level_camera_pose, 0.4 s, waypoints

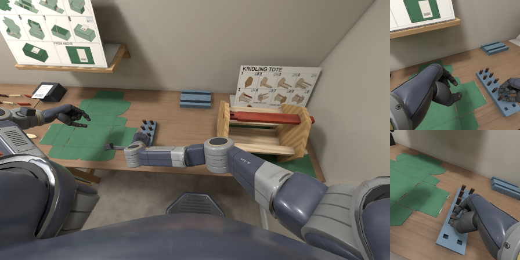R -298 678 294, -37 93 2, 6 0 100, 0, tips 15 39 124, 16 57 125, 6 44 71, -10 40 63, -21 39 56. L -487 533 346, 50 87 -3, -6 0 -100, 9, tips 15 -30 125, 15 -63 126, 6 -44 75, -10 -40 66, -22 -39 60. Base. Head 4 60. Camera 1604, 0 87 50, 100 0 0
R425669323463593502506500600000t500500500i500500500m500500500r500500500l500500500 L378633337550587497494500400009t500500500i500500500m500500500r500500500l500500500 B500500500 E500500

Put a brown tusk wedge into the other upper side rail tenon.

R425660323463593502506500600000t501510497i501491497m500500496r500500496l500500497 E499500
